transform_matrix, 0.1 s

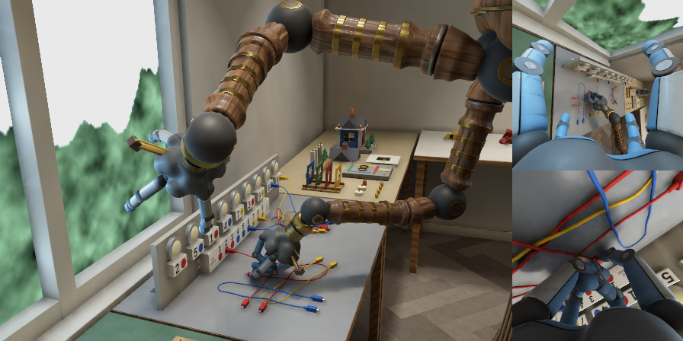R 709 50 17, 64 8 -77, 76 10 64, 0, tips 0 17 154, 17 1 179, 0 -23 110, -16 0 179. L 704 455 439, 61 -61 -51, 56 -13 82, 195, tips 0 110 179, 110 0 179, 0 -110 179, -110 0 179. Base. Camera 186 1275 747, 37 -88 -29, -93 -38 -3
right matrix: -0.128 0.759 0.638 0.709 0.992 0.098 0.083 0.050 0.001 0.644 -0.765 0.017; gripper: 0.000; thumb: 0.000 0.017 0.154; index: 0.017 0.001 0.179; middle: 0.000 -0.023 0.110; ring: -0.016 0.000 0.179
left matrix: 0.564 0.559 0.608 0.704 0.783 -0.127 -0.609 0.455 -0.263 0.819 -0.509 0.439; gripper: 0.195; thumb: 0.000 0.110 0.179; index: 0.110 0.000 0.179; middle: 0.000 -0.110 0.179; ring: -0.110 0.000 0.179
base: 0.000 0.000 0.000

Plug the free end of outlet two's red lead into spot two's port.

right matrix: -0.129 0.761 0.636 0.709 0.992 0.099 0.083 0.050 0.000 0.642 -0.767 0.016; thumb: 0.000 0.023 0.146; index: 0.001 0.000 0.170; middle: 0.000 -0.026 0.114; ring: 0.000 -0.002 0.170
left matrix: 0.564 0.560 0.608 0.704 0.783 -0.127 -0.609 0.455 -0.263 0.819 -0.510 0.439
